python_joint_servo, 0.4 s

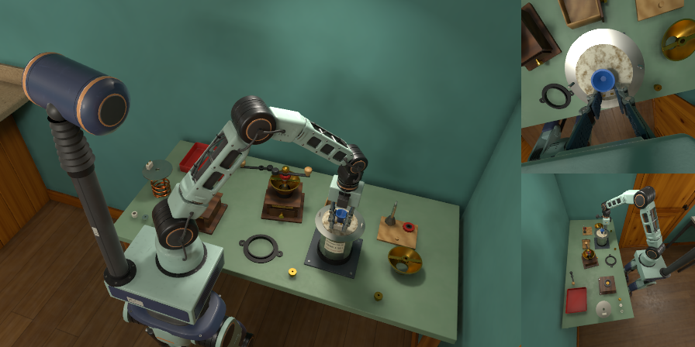R joints 49 33 -4 96 3 51 -54, 347 -405 196, 0 1 -100, -1 -100 -1, 29. Torso joints 415. Base. Camera -604 -461 1274, 69 24 -68, 33 -94 1
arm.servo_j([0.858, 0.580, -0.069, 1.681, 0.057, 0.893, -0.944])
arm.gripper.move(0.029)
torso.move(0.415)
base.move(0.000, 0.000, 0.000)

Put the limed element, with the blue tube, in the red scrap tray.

arm.servo_j([0.856, 0.547, -0.071, 1.670, 0.054, 0.937, -0.941])
arm.gripper.move(0.017)
